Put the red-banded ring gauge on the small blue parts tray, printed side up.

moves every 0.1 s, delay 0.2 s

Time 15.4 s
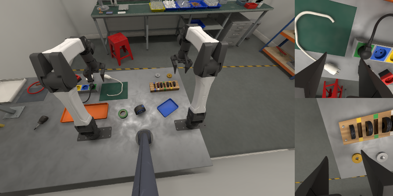C559 R560631380499600500400499491075 L414637365502600499401502490075

hold
R498503497498496499500
R494508492495490496500
R489511488493483494500
R483513486492476493496
R478514485491472492500
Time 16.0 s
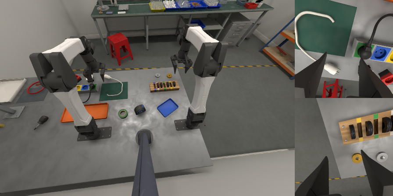C559 R559631380499600500401499489075 L414637365502600499401502490075

R477515485491469491500
R479515485491469490500
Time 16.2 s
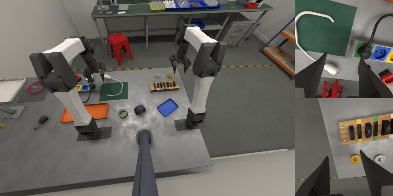C559 R556632379501600500402501479071 L414637365502600499401502490075

R482514485491468490500
R483513485492468490500
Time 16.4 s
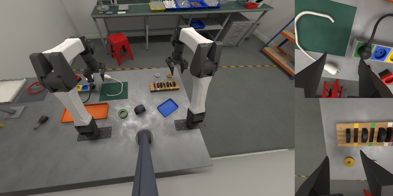C559 R551633377504600498406503466071 L414637365502600499401502490075

R484514485492468490496
R484513485492468489500
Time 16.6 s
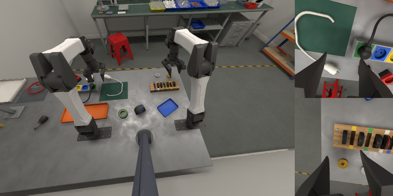C559 R547634376508600497411505454071 L414637365502600499401502490075

R484513486492468489500
R483512487493468489500
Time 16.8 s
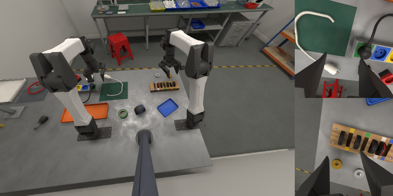C559 R543635374512599497421507439067 L414637365502600499401502490075

R483512487493468489500
R482511488493468489500
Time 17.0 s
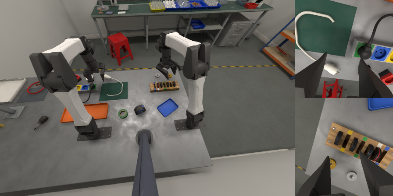C559 R540636373515599497428509431067 L414637365502600499401502490075

R482511489493468489497
R481511490493467489500
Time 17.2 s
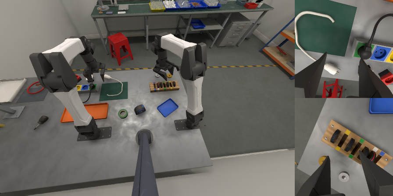C559 R536636371518598498439510422067 L414637365502600499401502490075

R482511490493467489497
R480511492495467489500
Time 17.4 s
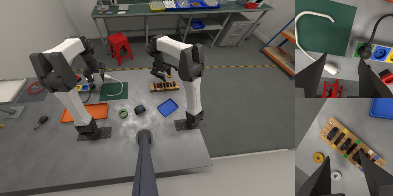C559 R532637370521598499450510414064 L414637365502600499401502490075

R479513494496467490500
R478515496497468491500
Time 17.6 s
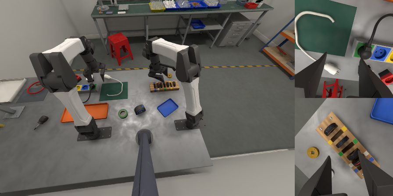C559 R527638368525597502467510406063 L414637365502600499401502490075

R478516497497468491500
R479516498498470492500
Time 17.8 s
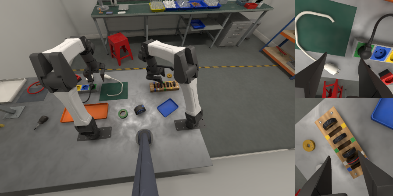C559 R525638367527596504477510403063 L414637365502600499401502490075

R483514500498474492497
R488512501499480493500
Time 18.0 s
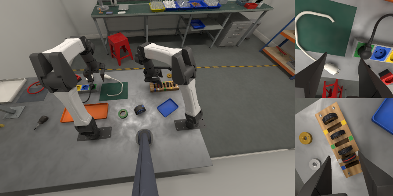C559 R521639366529596506491509401063 L414637365502600499401502490075

hold
hold
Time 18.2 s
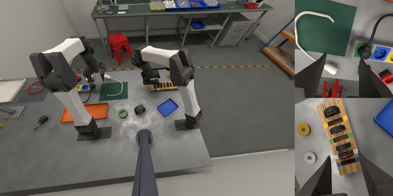C559 R518641365530595509505508400060 L414637365502600499401502490075

R501509504
hold
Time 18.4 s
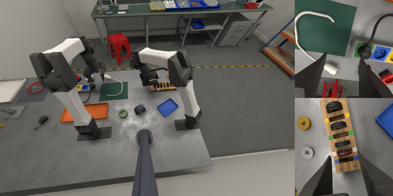C559 R517641365531595511509508401060 L414637365502600499401502490075

hold
R501511502499498497500
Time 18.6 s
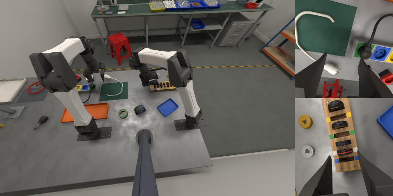C559 R517641365531594511510508401060 L414637365502600499401502490075

R502517502497499499500
R502525501496500501500
R502532501495500502500
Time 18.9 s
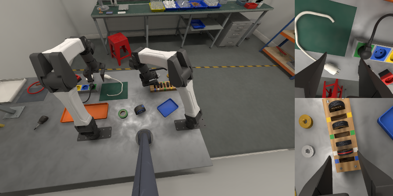C559 R517641365531594511510508401060 L414637365502600499401502490075

R500536500
R499535501495500502500
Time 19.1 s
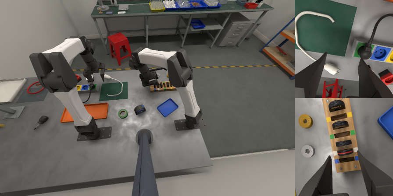C559 R517642365531595511510508401060 L414637365502600499401502490075

R498533501
R499529501
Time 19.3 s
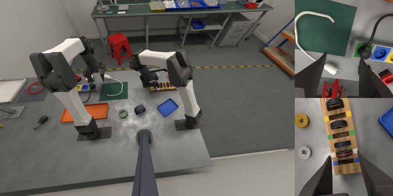C559 R518646365530595509509506401060 L414637365502600499401502490075

R500526500
R501521500
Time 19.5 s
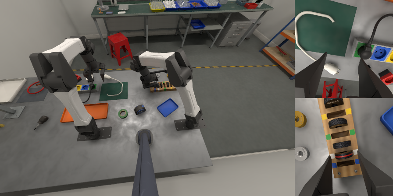C559 R518649365530595508509506401060 L414637365502600499401502490075

hold
hold
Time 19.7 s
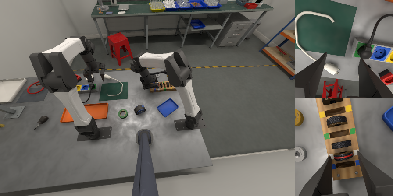C559 R518651365529595508509505401060 L414637365502600499401502490075

R501513500
R501513500498500500460
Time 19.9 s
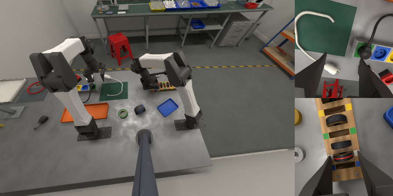C559 R518652365529595508509506401060 L414637365502600499401502490075

R501513500498500500460
R502513497497500500460
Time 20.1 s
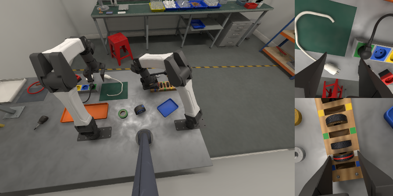C559 R518652365529595508509506401057 L414637365502600499401502490075

R501513499497500500490
R501509499498500500490
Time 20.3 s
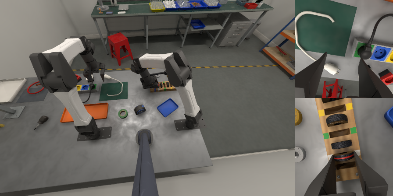C559 R518652365529595508509506401044 L414637365502600499401502490075

R499490498499500501490
R499469496499499503500
R504458488497498507500
R509450479495496511500
R512449473494493518500
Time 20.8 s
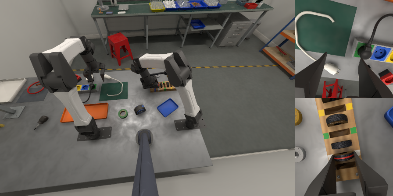C559 R517651365529595508509506401044 L414637365502600499401502490075

R512454469495491524500
R513469464494489527500
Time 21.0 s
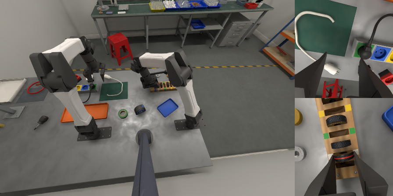C559 R518644363522597508511506401044 L414637365502600499401502490075

R511484464493488529500
R507496465493487531500
